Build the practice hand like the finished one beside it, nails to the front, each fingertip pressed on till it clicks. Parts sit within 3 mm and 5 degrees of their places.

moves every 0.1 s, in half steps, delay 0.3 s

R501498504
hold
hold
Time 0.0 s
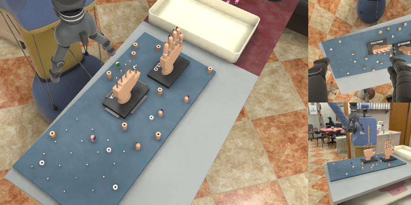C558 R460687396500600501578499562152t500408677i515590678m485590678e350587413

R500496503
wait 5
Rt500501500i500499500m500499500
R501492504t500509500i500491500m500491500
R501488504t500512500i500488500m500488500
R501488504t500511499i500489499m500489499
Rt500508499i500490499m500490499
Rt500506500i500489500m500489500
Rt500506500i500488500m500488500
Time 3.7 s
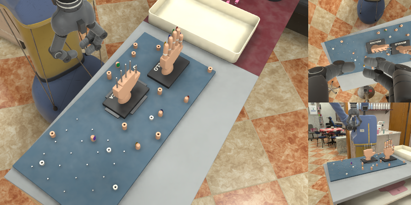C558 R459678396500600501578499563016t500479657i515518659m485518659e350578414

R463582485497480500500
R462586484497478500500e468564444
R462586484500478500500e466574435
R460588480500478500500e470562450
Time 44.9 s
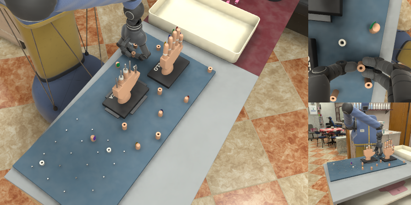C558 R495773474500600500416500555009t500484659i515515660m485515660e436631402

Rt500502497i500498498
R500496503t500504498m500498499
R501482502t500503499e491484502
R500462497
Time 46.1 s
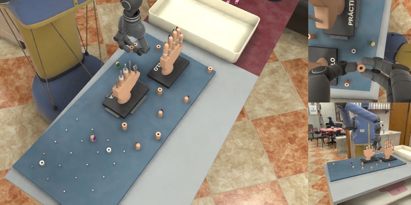C558 R493748460501600501416500555006t500485658i515513660m485513660e416614399

R491422436e436464499
R491424436e438464502
R490426434e441468502
R489432430500502503500e448476502
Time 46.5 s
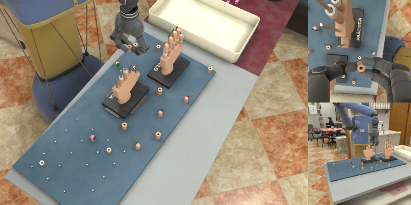C558 R491733448501600500416500554006t500485658i515513660m485513660e404608398

R490442427498504501500e453482501
R489456430498504501500e462488499
R494468446498504501500e474492499
R496480465498504501500
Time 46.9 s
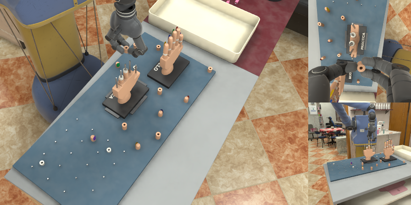C558 R489717430500600501416500555006t500485658i515513660m485513660e388599398

R499490486
hold
hold
hold
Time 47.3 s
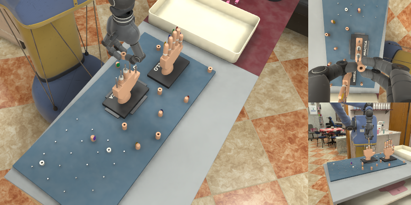C558 R488712421500600501418499557006t500485658i515513660m485513660e384598398

R503512500500498503500
R506526498501496504500
R509530498
R506526501501498502500
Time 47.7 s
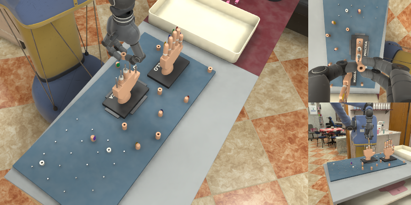C558 R488712421500600500418499557006t500485658i515513660m485513660e384598398

R500520503
R498516504
R500520503t500501500i500497498m500498499
R501526502
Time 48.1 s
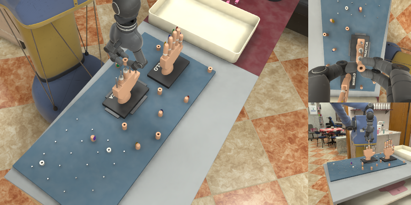C558 R489719420497600502416497555006t500485658i515513660m485513660e388601397

R501526502e510514493
R501522504i500498499e506510495
R501512504t500501500i500499500m500499500
R500504503t500499500i500501500m500501500
